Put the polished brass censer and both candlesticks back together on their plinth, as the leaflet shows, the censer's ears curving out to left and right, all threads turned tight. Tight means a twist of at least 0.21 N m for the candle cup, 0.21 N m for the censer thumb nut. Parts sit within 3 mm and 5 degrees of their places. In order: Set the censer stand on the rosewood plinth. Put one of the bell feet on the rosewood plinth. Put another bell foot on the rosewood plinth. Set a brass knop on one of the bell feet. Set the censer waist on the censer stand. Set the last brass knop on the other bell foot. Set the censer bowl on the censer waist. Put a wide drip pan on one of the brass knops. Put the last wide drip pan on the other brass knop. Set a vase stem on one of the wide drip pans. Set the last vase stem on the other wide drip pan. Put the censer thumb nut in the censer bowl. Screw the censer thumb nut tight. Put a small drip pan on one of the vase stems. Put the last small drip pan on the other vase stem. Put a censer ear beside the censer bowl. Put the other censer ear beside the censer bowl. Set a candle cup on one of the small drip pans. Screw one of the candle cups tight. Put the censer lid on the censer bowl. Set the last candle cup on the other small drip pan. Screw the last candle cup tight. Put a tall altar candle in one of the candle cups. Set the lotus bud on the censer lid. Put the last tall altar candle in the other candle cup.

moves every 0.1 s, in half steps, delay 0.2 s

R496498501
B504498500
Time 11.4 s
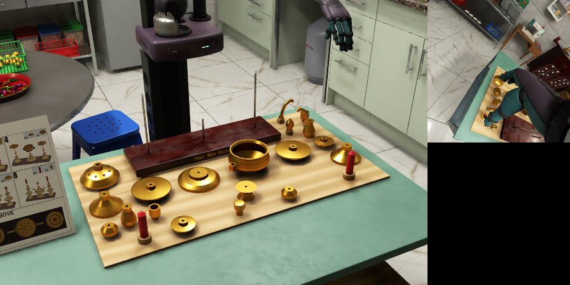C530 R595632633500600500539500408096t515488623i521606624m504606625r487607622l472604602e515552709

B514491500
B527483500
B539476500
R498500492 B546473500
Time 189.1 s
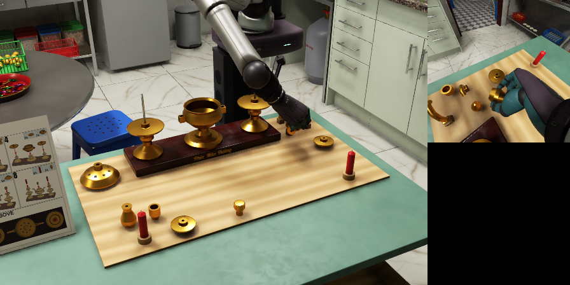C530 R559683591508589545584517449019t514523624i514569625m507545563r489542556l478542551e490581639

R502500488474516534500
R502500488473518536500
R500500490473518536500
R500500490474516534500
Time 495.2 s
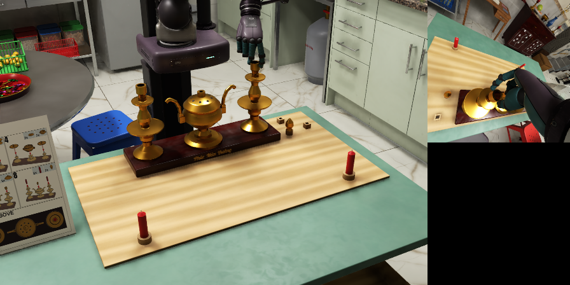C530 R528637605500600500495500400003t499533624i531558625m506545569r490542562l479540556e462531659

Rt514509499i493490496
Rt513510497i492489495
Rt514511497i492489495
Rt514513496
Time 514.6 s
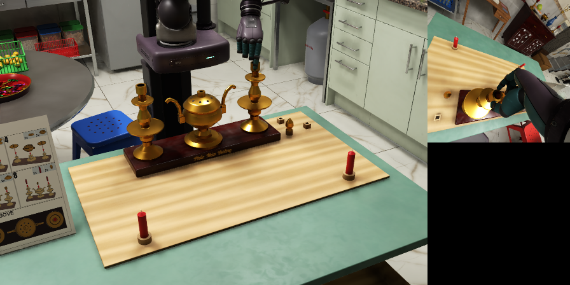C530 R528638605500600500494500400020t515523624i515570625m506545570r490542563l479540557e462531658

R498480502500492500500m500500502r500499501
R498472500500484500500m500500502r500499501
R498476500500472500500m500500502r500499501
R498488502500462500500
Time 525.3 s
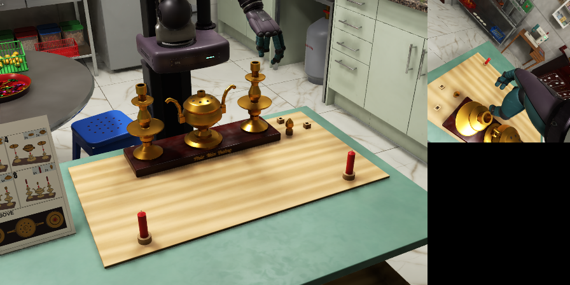C530 R541630593500600501558501418047t515515624i524577625m506577625r490541561l478540556e469531660

R583522411498494498500r500500502
R583522411498494498500
R581524411498494500500r500500502
R580532413498494500500
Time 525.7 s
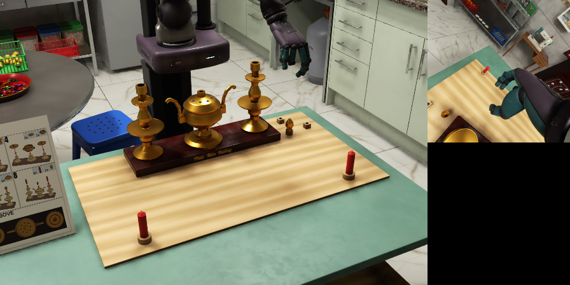C530 R557634576500600501561501420046t515516624i524577625m506577625r490541564l478539559e479537641

R578542414498494500500r500500502
R573556419498494498500
R568568425498494498500
R562580434498494498500
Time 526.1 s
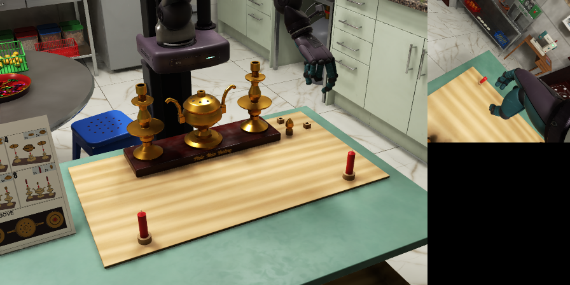C530 R570639562499600501563501422046t515516624i524577625m506577625r490541565l478539559e487546629

R557588439498494498500
R552594444498494500500
R550596448498494500500
R538586460
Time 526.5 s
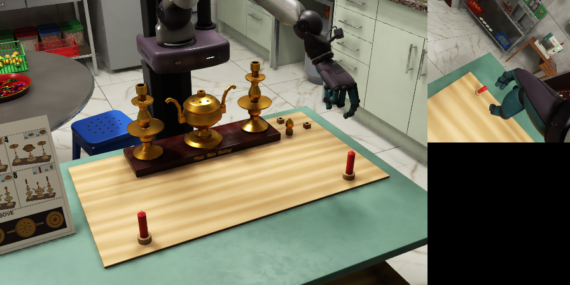C530 R583655548500600501566501425046t515516624i524577625m506577625r490541566l478539559e500566613

R523570476
R508542491498498498500
R500520498
hold
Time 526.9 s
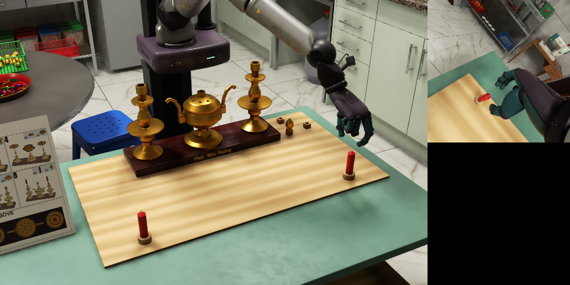C530 R590670541499600500568501427046t515516624i524577625m506577625r490541566l478539559e506579608

hold
hold
hold
hold
hold
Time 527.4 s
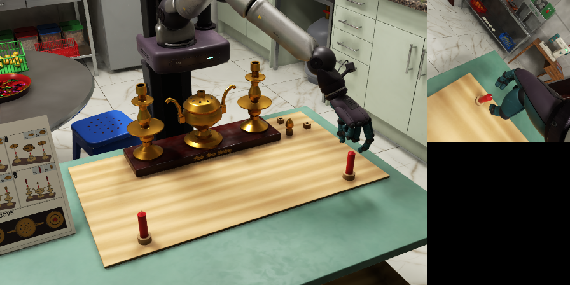C530 R590672541500600500568500427046t515516624i524577625m506577625r490541566l478539559e506579607

R496496501
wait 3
R500514502t500504500i500496500m500495500
R501532504
R501550506t500504500i500496500
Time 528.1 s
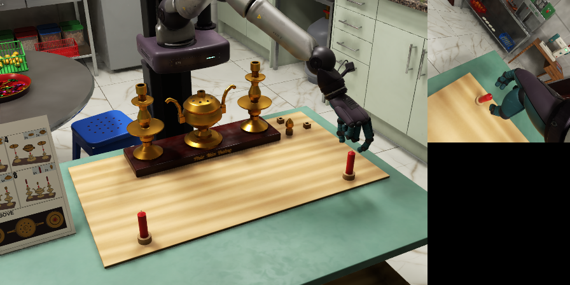C530 R590672541500600500568500427045t515516624i524576625m506576625r490541566l478539559e506579607

R499556504500498498500t500504500i500496500m500495500e506536487
R499550504i500496500e505536485
R498540502t500503500i500496500m500496500
R498522502500500500500t500503500i500496500m500495500
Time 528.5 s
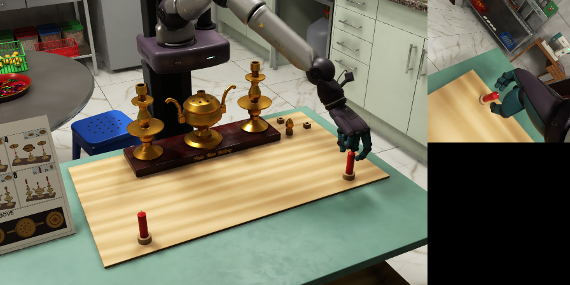C530 R590681542500600500569500428034t515521624i524571625m506570625r490541566l478539559e507585606

Ri500496500
R498500502t500503500i500496500m500495500
Rt500503500i500496500m500495500
Rt500503500i500496500m500495500
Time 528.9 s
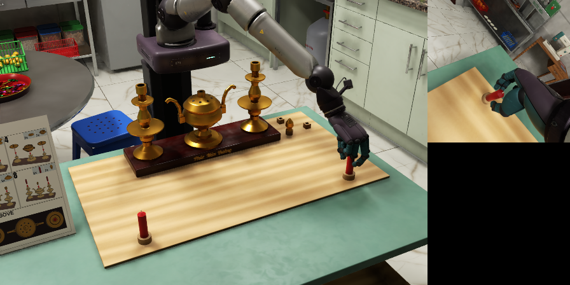C530 R590685542500600500569500428026t515524624i524566625m506565625r490541566l478539559e508587605

Rt500503500i500496500m500495500
Rt500503500i500496500m500495500
Rt500504500i500496500m500495500
Rt500499500i500496500m500495500
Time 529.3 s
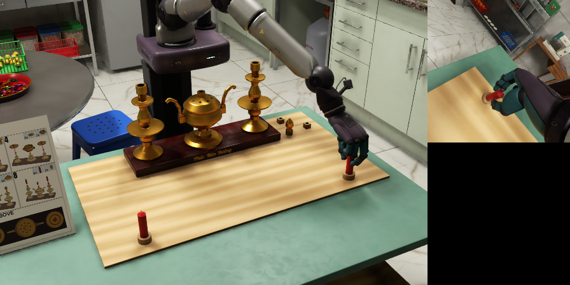C530 R590685542500600500569500428017t515527624i524561625m506558625r490541566l478539559e508587605

Ri500496500m500497500
Rt500504499i500499499m500499499
Rt501513497i499498499m500497498r500500498l500500499
Rt502519495i499496498m500495497r500500497l501500497
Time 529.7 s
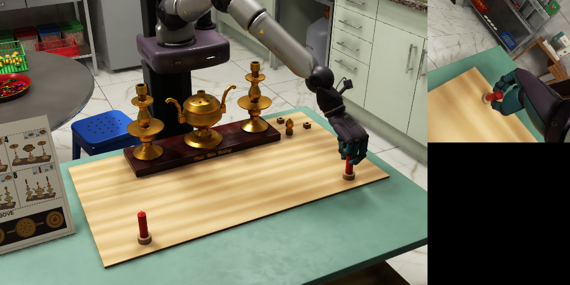C530 R590685542500600500569500428015t515526624i524558625m506555625r490541566l478539559e508586605

Ri498493497m500493496
Rt501516496i498491497m499492496r500500497
Rt501515496m499491496r500500497l501501498
Rl500500498
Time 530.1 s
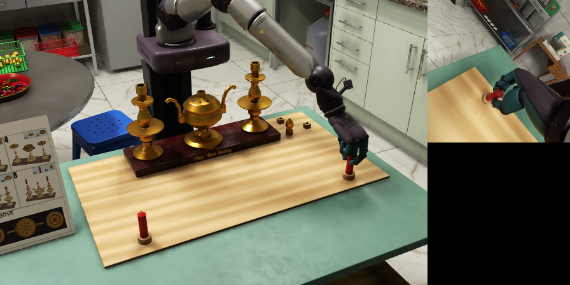C530 R590685542500600500569500428012t516531624i523559625m507556625r490541563l479539556e508587605

Rr499500497l500500498
Ri499491497m500492496l500500498
R498494502r500500497l500501498
R498476502
R495452503
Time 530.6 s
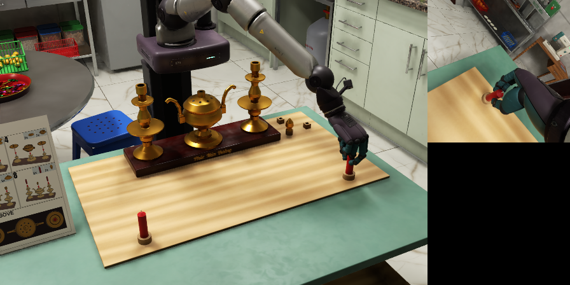C530 R590685542500600500569500428011t516531624i523559625m506555625r490540560l479540554e508587605

R483434515r500501498l500501498
R466428533
R446426551
R434426565r499501499
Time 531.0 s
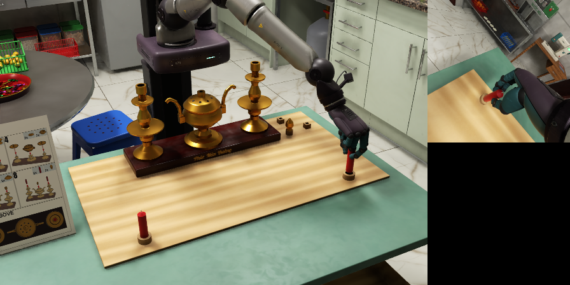C530 R590678543500600500569500428011t516531624i524559625m506555625r490541558l479541552e506582606

R428424575
R426424576
R426424574
R426424574
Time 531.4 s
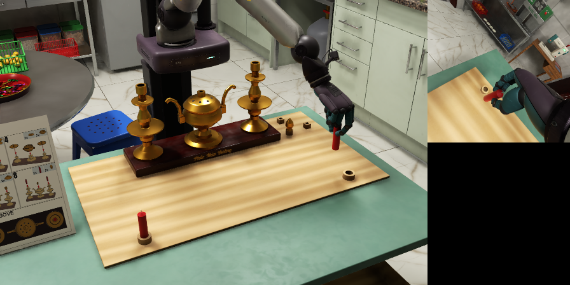C530 R578663555501600500569499428011t516531624i524559625m507555625r490542556l478541551e496559617

R428422575
R428420575
R428420573502502500500
R428420573
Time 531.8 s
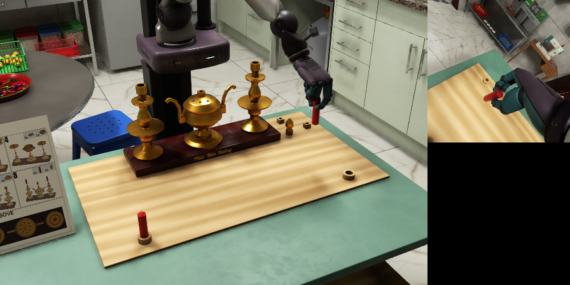C530 R566652566501600500569499427011t516531624i524559625m507555625r490542556l478541551e488547627

R428420573
R428420575
R428420573
R426420572
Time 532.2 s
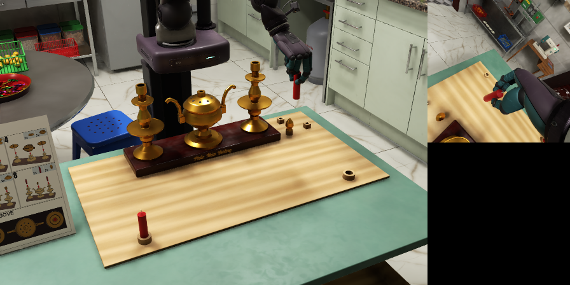C530 R552636580501600500568499427011t516531624i524559625m507555625r490542556l478541551e471534647

R426420572
R428424575
R430442577
R434464574
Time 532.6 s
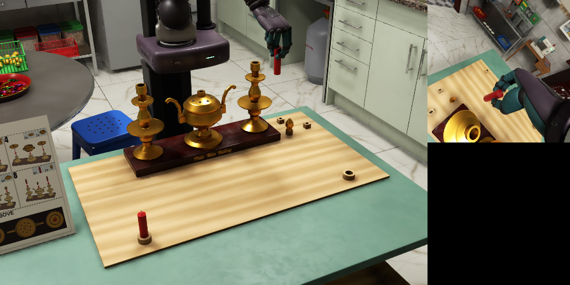C530 R539622593501600500568499427011t516531624i524559625m507555625r490542556l478541551e463529672

R450494554
R470518531
R488522510
R496514501
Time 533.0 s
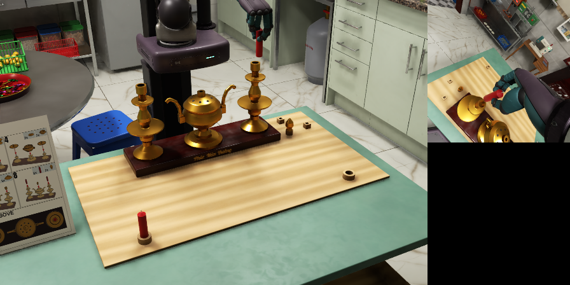C530 R529617605501600500568499427011t516531624i524559625m507555625r490542556l478541551e464531692

hold
hold
hold
hold
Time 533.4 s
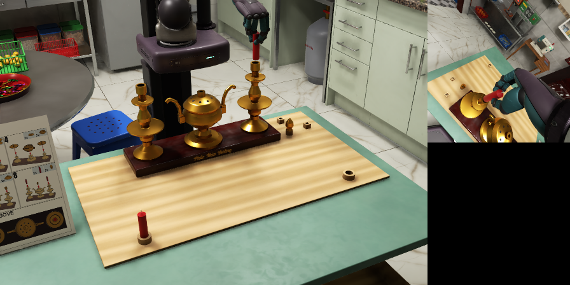C530 R528619605500600501568500427011t516531624i524559625m507555625r490542556l478541551e464531691

hold
hold
R498500498t500516495m499493497r500501500
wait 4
R496502499
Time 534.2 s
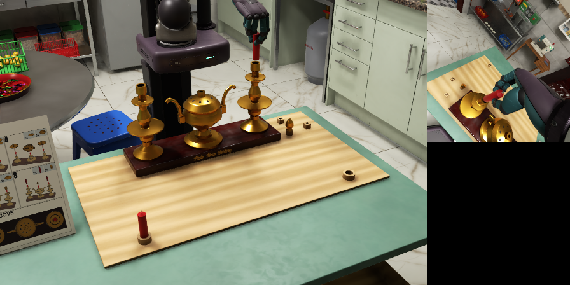C530 R528619605500600501568500427011t515531624i524559625m506555625r490543556l478541551e464531691

R494506499
R494510499
R496512499
R496512499
R498512502
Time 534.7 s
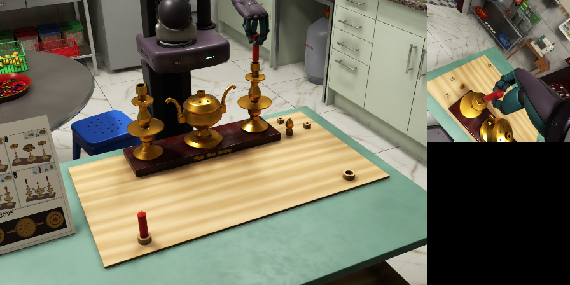C530 R528621605501600500568500427011t515531624i524559625m506555625r490543556l478541551e464531690

R498512500
R498512500
R498512500
R498512502
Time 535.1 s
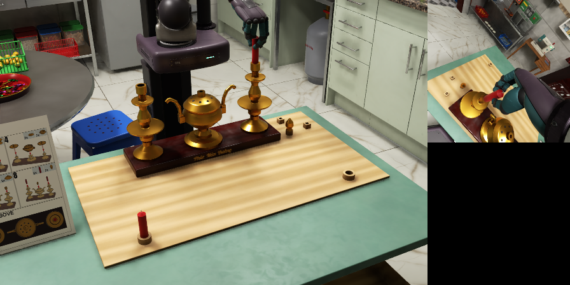C530 R528623605500600501568500427011t515531624i524559625m506555625r490543556l478541551e464530688

R498512502
R498512502
R498512500
R498512500
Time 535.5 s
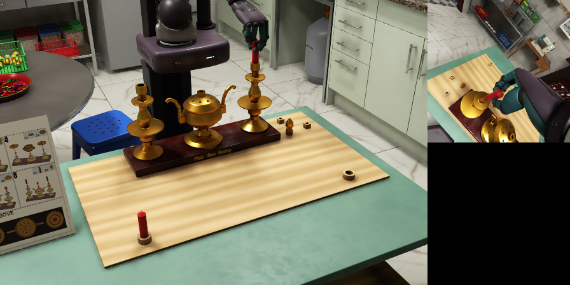C530 R528625605500600501568500427011t515531624i524559625m506555625r490543556l478541551e464530686

R498512500
hold
hold
R498500500
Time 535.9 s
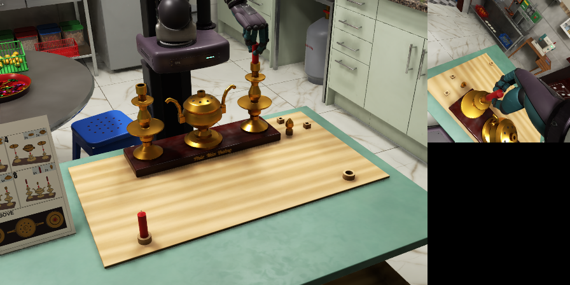C530 R528627605501600501568500427011t515531624i524559625m506555625r490543556l478541551e464530685

Rt502515496i498491497
hold
hold
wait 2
R496500501t501510497i499494498m500495498
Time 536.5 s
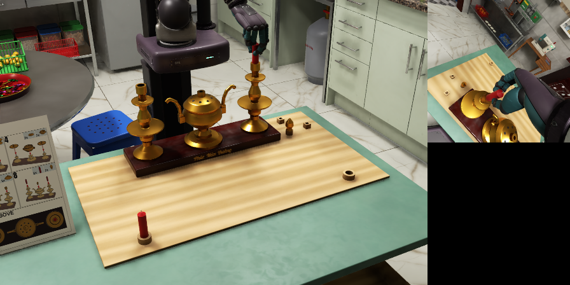C530 R528627605500600501568500427011t515531624i524559625m506555625r490543556l478541551e464530685

R496496501500502500500t500502500i500499500m500499500
R498472502t500498500i500502500m500502500
R500444500t500497500i500504500m500504500
R514418500t500494500i500507500m500509500r500500501l500500501
R532416502500504500500t500482500i500518500m500523500r500499502l500499503
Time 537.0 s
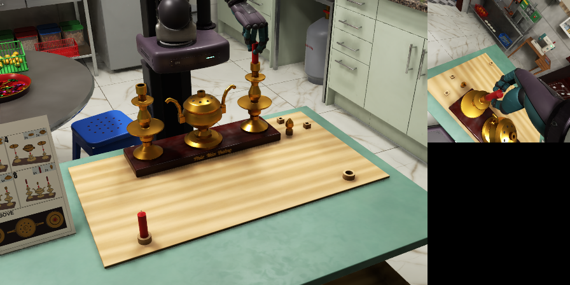C530 R528623605500600501568500426016t515529624i524561625m506557626r490543556l478541551e464530688

R557464502500506502500t500487500i500515500m500519500r500498506
R571522500500510502500t500492500r500499504l501498506
R567560500500508500500l500500504
R555564502500506498500r500500502l500500502
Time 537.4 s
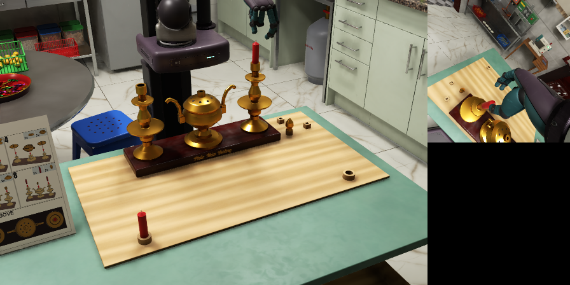C530 R536616605499600500565501424048t515515624i524577625m506578626r490541561l478540554e465530687

R544562504501506496500r500500502l500500502
R542568505498506498500
R544582504498506498500r500500502
R546596502498508498500r500500502l501500501
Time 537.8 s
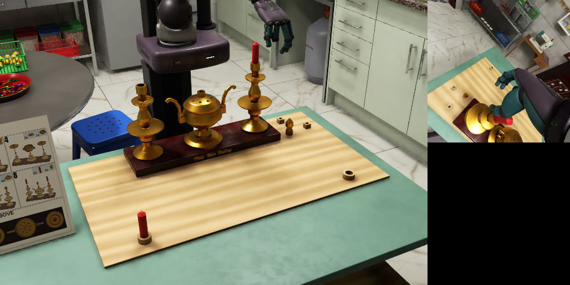C530 R546628606500600501562501421048t515515624i524578625m506578626r490541563l478540558e462530665

R542610501498508500500r500500502l501500501
R536620502498510500500
R526628503498510500500r500499501
R516630503498510498500r500499501e593556413
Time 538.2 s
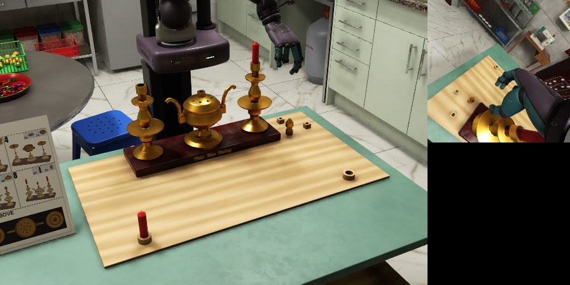C530 R554647606500600501558501419048t515515624i524578625m506578626r490541565l479539559e473534646

R508630501498510498500
R504624501498510498500
R502600500
R502572502500504500500
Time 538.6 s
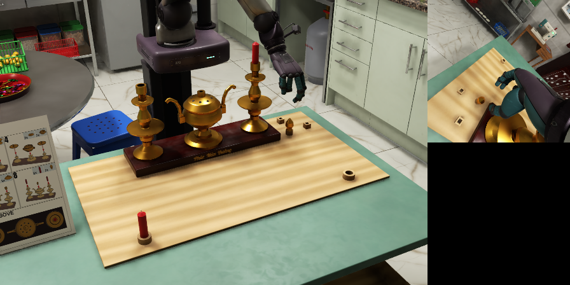C530 R556671606500600501553501415048t515515624i524578625m506578626r490540566l479539559e489546630

R498538500
hold
hold
R498498502
